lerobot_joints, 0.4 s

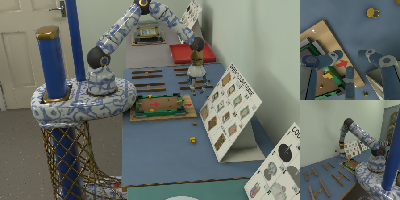R joints -33 46 -43 100 39 51 31, 539 20 70, -1 0 -100, 53 -85 0, 33, tips 0 -24 147, 21 13 147, -21 12 147. Torso joints 588. Base. Camera 218 -1694 901, 4 89 -45, 100 -7 -4
{"j1.pos": -33.3, "j2.pos": 45.7, "j3.pos": -43.1, "j4.pos": 99.6, "j5.pos": 38.7, "j6.pos": 51.1, "j7.pos": 31.4, "grip.pos": 23, "thumb_x.pos": 0.0, "thumb_y.pos": -23.8, "thumb_z.pos": 146.7, "index_x.pos": 21.2, "index_y.pos": 13.1, "index_z.pos": 147.4, "middle_x.pos": -20.8, "middle_y.pos": 12.4, "middle_z.pos": 146.8, "t1.pos": 587.9, "forward.pos": 0.0, "left.pos": 0.0, "turn_left.pos": 0.0}

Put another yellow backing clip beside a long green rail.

{"j1.pos": -26.8, "j2.pos": 58.2, "j3.pos": -39.9, "j4.pos": 71.8, "j5.pos": 37.9, "j6.pos": 62.8, "j7.pos": 38.8, "grip.pos": 23, "thumb_x.pos": 0.0, "thumb_y.pos": -24.2, "thumb_z.pos": 146.7, "index_x.pos": 21.3, "index_y.pos": 11.7, "index_z.pos": 147.0, "middle_x.pos": -21.0, "middle_y.pos": 12.4, "middle_z.pos": 146.9, "t1.pos": 588.0, "forward.pos": 0.0, "left.pos": 0.0, "turn_left.pos": 0.0}
